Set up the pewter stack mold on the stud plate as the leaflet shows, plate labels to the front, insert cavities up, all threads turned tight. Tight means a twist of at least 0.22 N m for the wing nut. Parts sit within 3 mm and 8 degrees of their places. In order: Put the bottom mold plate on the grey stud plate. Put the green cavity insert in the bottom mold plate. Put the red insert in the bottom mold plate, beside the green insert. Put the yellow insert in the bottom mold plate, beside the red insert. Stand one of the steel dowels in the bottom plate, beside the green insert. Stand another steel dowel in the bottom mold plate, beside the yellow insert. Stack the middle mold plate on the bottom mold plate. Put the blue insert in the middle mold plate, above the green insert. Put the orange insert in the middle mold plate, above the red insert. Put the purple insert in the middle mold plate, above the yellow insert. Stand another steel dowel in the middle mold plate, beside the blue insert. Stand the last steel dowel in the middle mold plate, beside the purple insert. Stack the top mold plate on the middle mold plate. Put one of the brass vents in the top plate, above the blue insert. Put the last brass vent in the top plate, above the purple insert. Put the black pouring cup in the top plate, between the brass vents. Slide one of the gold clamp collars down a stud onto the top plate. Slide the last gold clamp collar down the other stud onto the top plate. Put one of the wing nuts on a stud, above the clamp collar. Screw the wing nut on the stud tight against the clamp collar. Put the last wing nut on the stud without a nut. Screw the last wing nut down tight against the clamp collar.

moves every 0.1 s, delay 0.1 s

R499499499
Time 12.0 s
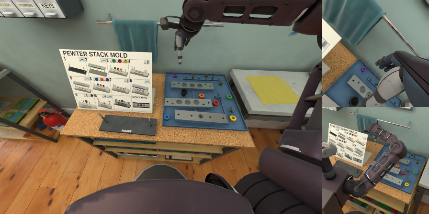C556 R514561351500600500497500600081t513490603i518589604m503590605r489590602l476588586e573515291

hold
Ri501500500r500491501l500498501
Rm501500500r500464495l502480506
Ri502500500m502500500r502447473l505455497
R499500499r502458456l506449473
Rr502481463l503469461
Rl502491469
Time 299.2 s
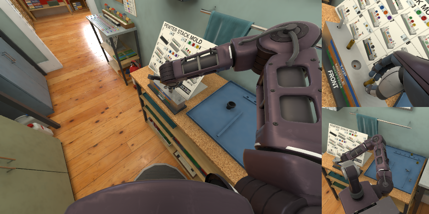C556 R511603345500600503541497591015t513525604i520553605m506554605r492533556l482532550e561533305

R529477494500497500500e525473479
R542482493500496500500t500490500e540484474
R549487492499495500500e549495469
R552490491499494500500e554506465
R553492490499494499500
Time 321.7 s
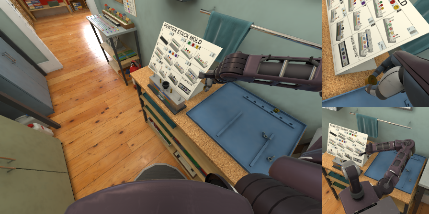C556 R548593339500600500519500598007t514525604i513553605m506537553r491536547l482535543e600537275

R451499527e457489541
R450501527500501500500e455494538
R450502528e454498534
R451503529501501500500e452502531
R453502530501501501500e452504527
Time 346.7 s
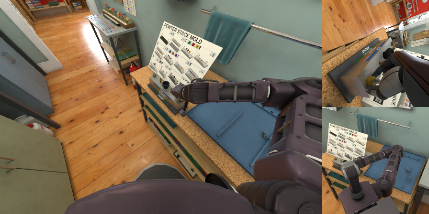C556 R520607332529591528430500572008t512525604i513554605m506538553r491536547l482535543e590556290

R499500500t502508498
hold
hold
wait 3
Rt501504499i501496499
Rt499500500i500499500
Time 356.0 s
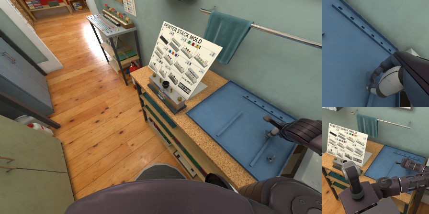C556 R619620290500600500586500550003t513528604i514551606m506538553r492535548l482534544e611551215

hold
R499500501
Rt503512496r500501499l500501499e501498502
Re501494503
Re501489505
R499501500e502488506
Re502487507
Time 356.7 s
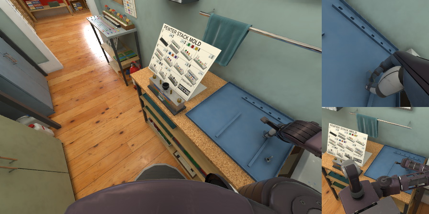C556 R619623290500600500586500550003t515528604i514551606m506538553r492536547l482535543e611553216

Rt500511496e502486508
Re502486508
Re502487508
R499499500e502488508
Re502488508
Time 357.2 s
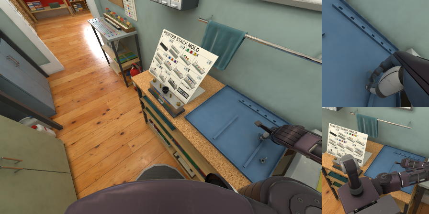C556 R619631290500600500586500550003t515528604i514551606m506538553r492536547l482535543e612553220

Re502489508
Re500490507
R499499500e500491506
Re500492506
Re500494505
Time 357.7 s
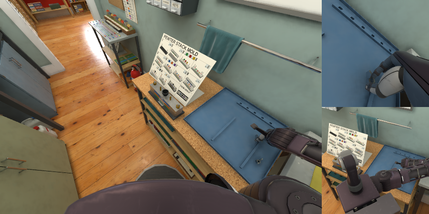C556 R619637290500600500586500550003t515528604i514551606m506538553r492536547l482535543e613554224

hold
Re499500500
hold
hold
hold
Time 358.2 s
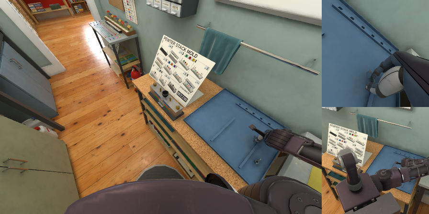C556 R619639290500600500586500550003t515528604i514551606m506538553r492536547l482535543e613554225

R499499501
R499499502 B500501498
R499499503500499500500 B500502497
R499499504 B500502496
R499499505500499500500 B500502495
R500500506500499500500 B501503494
R499500506500498500500 B501504493
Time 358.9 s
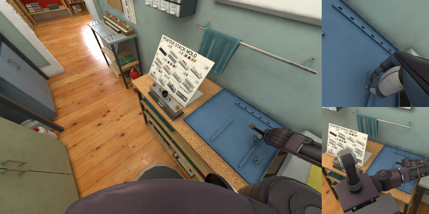C556 R619639291500600500586500551003t515528604i514551606m506538553r492536547l482535543e613554226

R498499507 B500505492
R499499508500498499500 B500505491
R499499509500498499500 B501505491
R499500510500497500500 B501506490
R499500511 B500506488
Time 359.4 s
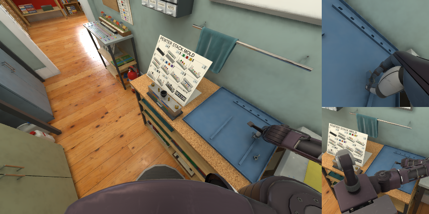C556 R619639295500600500584500554003t515528604i514551606m506538553r492536547l482535543e613555229

R499499511500497500500 B500507487
R499499512500497500500 B501508487
R498499513500497500500 B501508486
R497499514500497500500 B501508485
R498500515500496500500 B501509484
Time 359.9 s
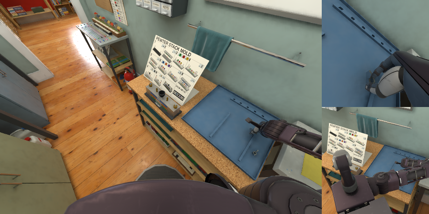C556 R619639301500600500581500558003t515528604i514551606m506538553r492536547l482535543e613555233

R498500515500496500500 B501509483
R497499515500496499500 B501509482
R497499516501496499500 B501510482
R497499517501496500500 B501511481
R496499517500496500500 B501511480
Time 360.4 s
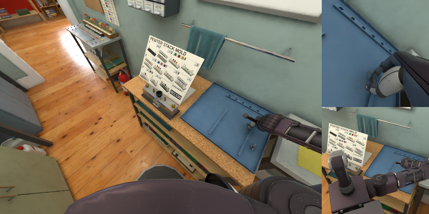C556 R618639309500600500577500564003t515528604i514551606m506538553r492536547l482535543e613556239

R496499518500496500500 B501511480
R496500518500496500500t499511496i501487495 B501511480
R496500519500495500500 B502511479
R495499519500495500500 B502512478
R494499520500495500500e498498517 B501513477
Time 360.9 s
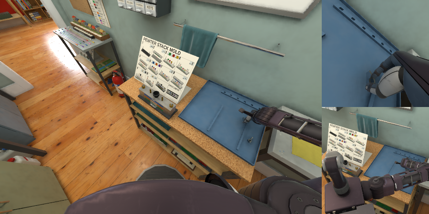C556 R617639318500600500572500570004t514528604i514550605m506538553r492536547l482535543e612558246

R493499520500495500500 B501513477
R493498519501495499500 B501512477
R494500520500495499500 B502513476
R493500520500495500500 B502513476
R492499520500495500500 B501513476
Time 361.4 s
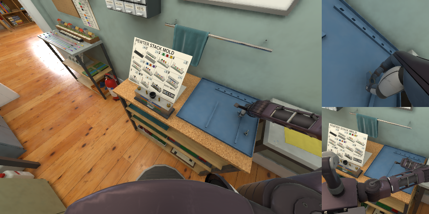C556 R614639328500600500565500576004t514528604i513550605m506538553r492536547l482535543e610558255

R491499520500495500500 B501513476
R492499520501495500500 B502514476
R491499520501494500500 B502514475
R490499520500494500500 B501513475
R490499520500495500500 B501513475
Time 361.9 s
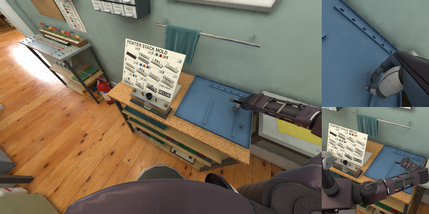C556 R610639339500600500558500582004t514528604i513550605m506538553r492536547l482535543e608559263

R490499520500495500500 B502514475
R489500520500494500500 B502514475
R488499520500494499500 B501514475
R488499519500495499500 B501514475
R488499517501495500500e490500518 B502513475
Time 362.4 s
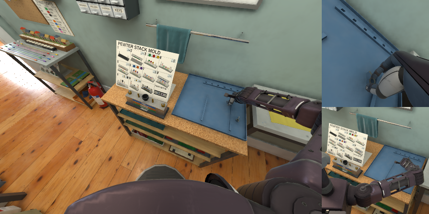C556 R605639349500600499549500587004t514528604i513550605m506538553r492536547l482535543e603560271

R488499518501495500500 B502513475
R488499519500495500500 B502513476
R487499517500495500500 B501513476
R487499516500495500500 B501513476
R487499516501495500500 B501513477
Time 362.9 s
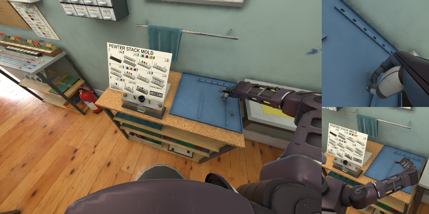C556 R599639359500600500541500591004t514528604i513550605m506538553r492536547l482535543e598561280

R487499516500495500500 B502513477
R487499516500495500500 B502512478
R487499515500495500500 B501512478
R487499514501495500500 B501512478
R487499513501495500500 B501512479
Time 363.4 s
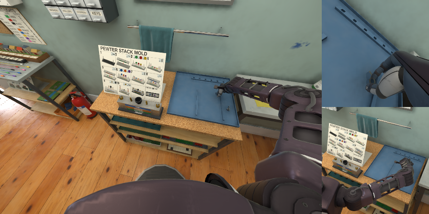C556 R593639368500600499533501595004t514528604i513550605m506538553r492536547l482535543e592562286

R487499513500495500500 B501511479
R487499512500496499500 B501511480
R488499511500496499500 B502511481
R487499511500496500500 B501510482
R487499511500496500500 B501509483
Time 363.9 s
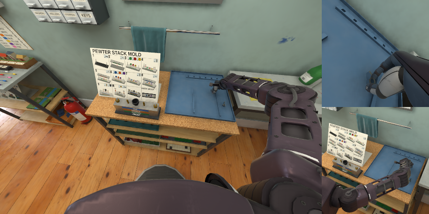C556 R587639375500600500525500597004t514528604i513550605m506538553r492536547l482535543e586564292

R489499509501497500500 B501509483
R490498509501497500500 B501509484
R489498509500497500500 B501509485
R489499508500497500500 B501508485
R489499507500497500500 B501507486
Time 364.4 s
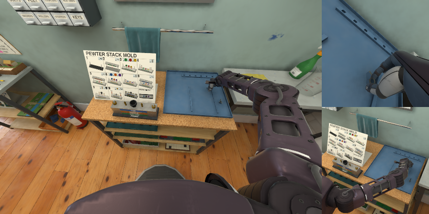C556 R582639380500600500519500598004t514528604i513550605m506538553r492536547l482535543e580567296

R491499506500497500500 B501507487
R492499506500497500500 B500507488
R492499505 B500506489
R491499504501498500500 B501505490
R493499504501498500500 B501505491
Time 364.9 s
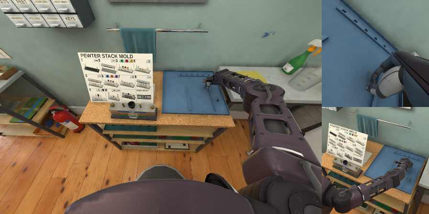C556 R577639384500600499514501599004t514528604i513550605m506538553r492536547l482535543e575569299

R494500504500498500500 B500504492
R494499503500498499500 B500504493
R495498502 B500503494
R495498502500499500500 B500503495
R496499501 B500502496
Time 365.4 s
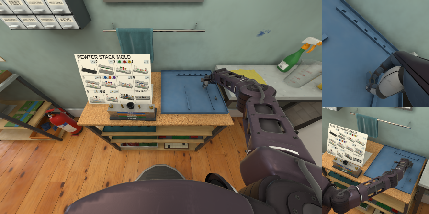C556 R574639386501600500511500599004t514528604i513550605m506538553r492536547l482535543e572571301

R498499500 B501502497
R498499500
hold
hold
hold
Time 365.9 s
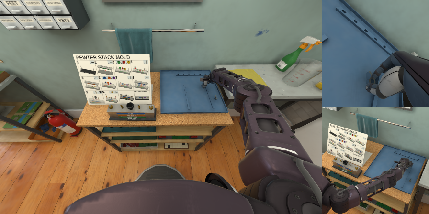C556 R573639387500600500510500599004t514528604i513550605m506538553r492536547l482535543e570571301

R491494494500497500500
R481489489500494500500
R471484481500491500500
R462482475500488500500
R456481472500486500500
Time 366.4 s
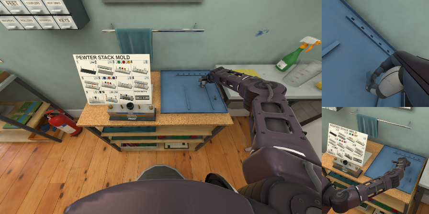C556 R567636383500600500503500600004t514528604i513550605m506538553r492536547l482535543e576566299

R453481471500484500500t502512496i502489496
R452482470500484501500e510483495
R452482470499484501500
R452483470499484500500
R452484470500484500500
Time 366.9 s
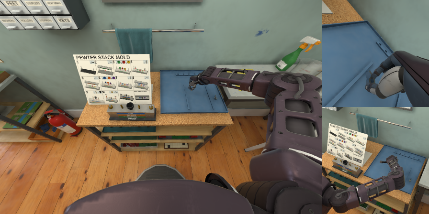C556 R544627369500600500476500597004t515528604i514550605m506538553r492536547l482535543e584556295

R452485470500484500500
R452486470499484501500
R452487471499484500500
R451488470499484500500
R451489470500484500500e485490510
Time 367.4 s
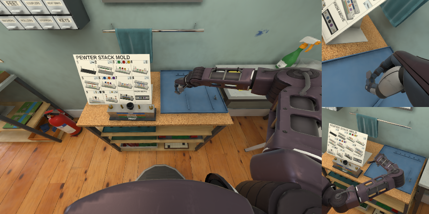C556 R520620355500600500450500587004t515528604i514550605m506538553r492536547l482535543e582553296

R452490471500484501500e481491512
R452492470500484500500e480492512
R453494471500484500500
R457498473500486500500
R463502477499488501500t500512497i501488496
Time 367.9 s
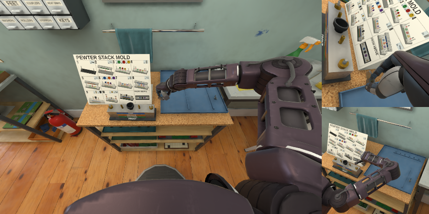C556 R495615340500600501428500569004t515528604i514550605m506538553r492536547l482535543e572549303

R474506484500491501500
R483508490500495500500
R492505494500498500500
hold
R499500499
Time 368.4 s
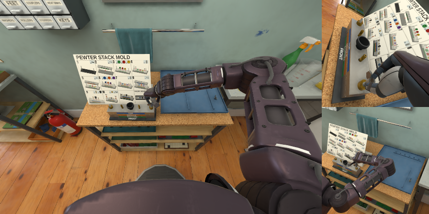C556 R483618332500600500419500559003t515528605i513551605m506538553r492536547l482535543e565552306

hold
hold
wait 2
R499499498t499511496
hold
hold
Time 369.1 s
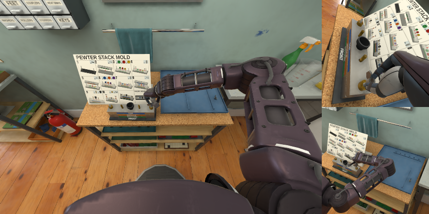C556 R483618332500600500419500559003t514528604i513551606m506538553r492536547l482535543e565552306

hold
hold
R499500501500499499500
R499501501
R499503501
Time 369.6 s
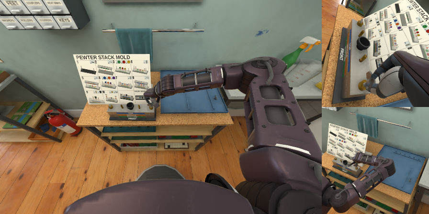C556 R483618332500600500419500558003t513528604i513551606m506538553r492536547l482535543e565552306

R499504500
R499505499
R499505498
R499505499
R499505499
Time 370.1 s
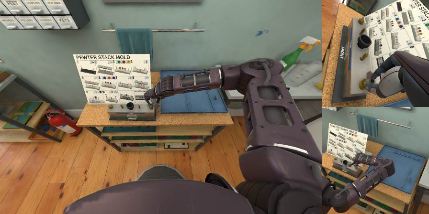C556 R483620333500600500419500558003t513528604i513551605m506538553r492536547l482535543e564553306

R499505499
R499504499
hold
hold
Rt500509497i502491497
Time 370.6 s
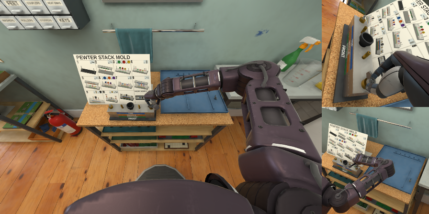C556 R483622333500600500419500558004t513527604i514551605m506538553r492536547l482535543e564555306

Rt500503499i501497499
Rt500499500i500501500
Rt500497500i499503500
Rt500495500i499505500
Rt499489500i499511500m500498503r500500503l500499503
Rt500492500i500508500m500499503r500499503l500499502
Rt499495500m500499507r500500504l501498505
Rt500499500r500499504l500499502
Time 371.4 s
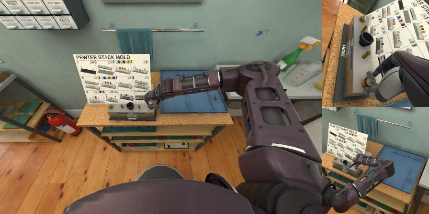C556 R483622333500600500419500558018t513518604i512561606m506536555r492535549l481534545e564555306

Rm500500505r500500503
R499498499l500500501
R503492498m500500502r500500502
R508486495
R511488489l500500501e515489494
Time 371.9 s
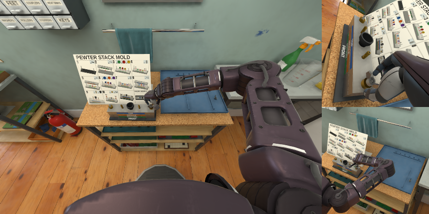C556 R484621332500600500419500558019t513517604i513562606m506536562r492535554l482533548e565554306

R512495484r500499501l500500501e513496494
R510500483500500500500l500500501e513501494
R506502484l501500502e510503496
R501505490
R498507496
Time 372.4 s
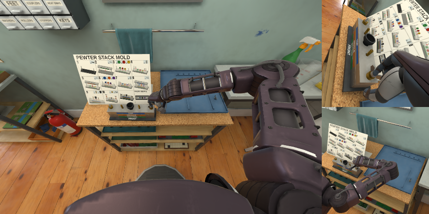C556 R489619326500600500419500558019t513517604i513562606m506536562r492534555l482533549e571553303

R497505499
hold
hold
hold
R491500498
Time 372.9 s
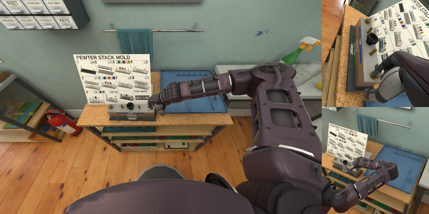C556 R489621325500600500419500558019t513517604i513562606m506536562r492534555l482533550e571554303

R484500499
R482500506
R487500514
R495501519
R504500520i499503500
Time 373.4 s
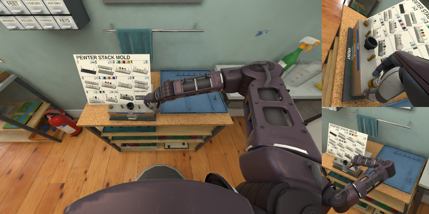C556 R483621329500600500418500558018t513517604i513559605m506536562r492534555l482533550e566555306

R513500515i499504500
R519500509
R520500499
R518500490e518497492
R512500483i500497500e514498494
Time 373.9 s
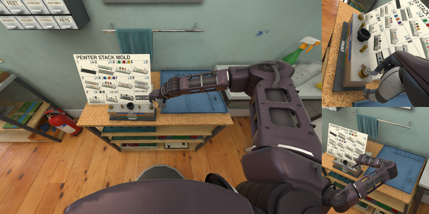C556 R490621333500600500418500558022t513517604i512566606m506536562r492534555l482533550e570554304

R504500479i500495500
R494500479i500493499
R486500482i501492499
R480500489i502492499
R477500498i501496500
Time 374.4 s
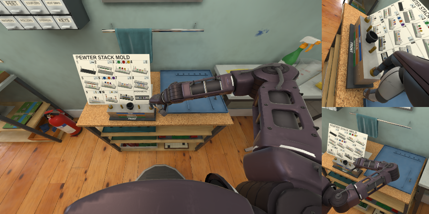C556 R489621324500600500419500558019t513517604i512560605m506536562r492534555l482533550e572555303

R480501508
R485501515i501502501
R494501519i501504501
R503501519i500506501
R512500515i499507501
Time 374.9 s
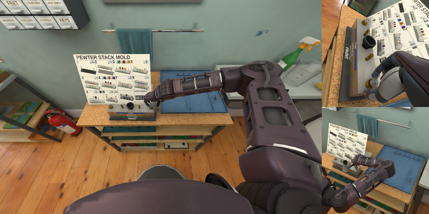C556 R483621330500600500418500558017t513517604i514556605m506536562r492534555l482533550e565555306

R518500509i499507501
R520500500i498504500e516495493
R519500492
R512500484
R504500479i500495500
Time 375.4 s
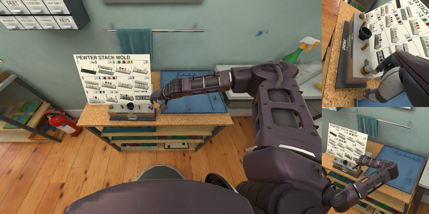C556 R492621331500600500419500558022t513517604i512568606m506536562r492534555l482533550e571553303

R494500479i501493500
R486500482i501492500
R480500489i502492499
R477500497i502494499
R480501508i501498500
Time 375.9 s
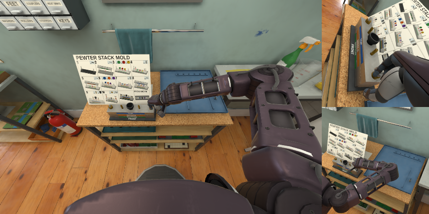C556 R487621324500600500419500558018t513517604i512558605m506536562r492534555l482533550e571556303

R485501515i501501501
R494501519i500504501
R503501520i500506501
R512501516i499507501e506492498
R518500510i499507501
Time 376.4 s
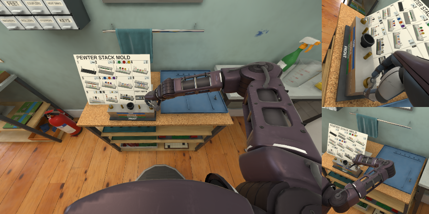C556 R484622332500600500418500558017t513517604i514558605m506536562r492534555l482533550e566556306

R520500500
R519499491i499501500
R512500484i499498499
R504500479i499495499
R494500479i500493499
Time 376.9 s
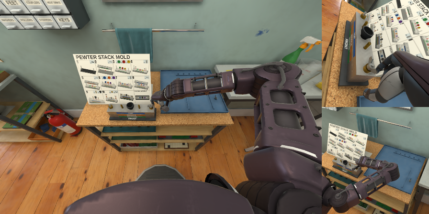C556 R492621329500600500419500558023t513517604i512568606m506536562r492534555l482533550e573554302

R486499482i501492499
R480500489i502492499
R477500497i501494500
R480501508499498500500
R485501516499495500500i501501501e485491507
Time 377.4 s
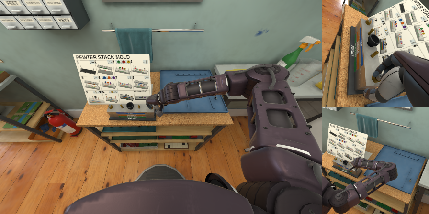C556 R485621325500600500419500558017t513517604i512557604m506536562r492534555l482533550e569556304

R495502521500489500500i501504501
R505502522500483499500i500506501
R514501519500481500500i499507501
R520499515501480500500i499506501
R521499506501480500500i499503500
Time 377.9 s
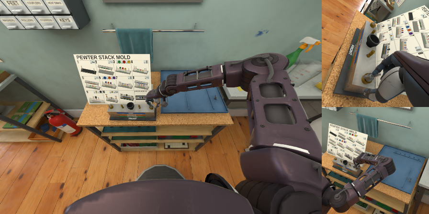C556 R487622334500600499407500536020t513517604i514563606m506536562r492534555l482533550e565550306

R519499497500480500500i499499500
R513500488500480500500i499496499
R505500483500480500500i500493499
R495500482500480500500i501492499
R486500485499480500500i502492500
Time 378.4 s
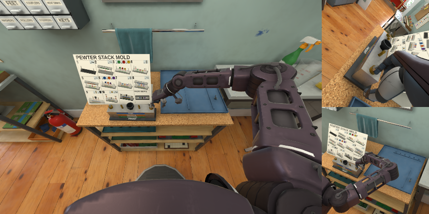C556 R493622331500600500400500502021t513517604i511565605m506536562r492534555l482533550e571554303

R480500493499479500500
R477501502500479499500
R481501512500480499500i500502500
R488501517500481500500i500505500
R494501513500488500500i499506501
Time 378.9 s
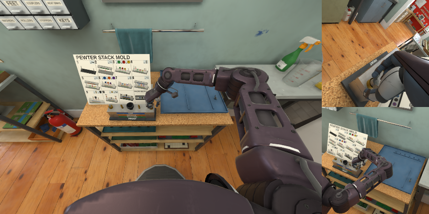C556 R485622332500600500406500467017t513517604i514556605m506536562r492534555l482533550e561561307

R497500507i499506501
Ri498504501
R498500502501500500500i498503500
hold
Ri498502500
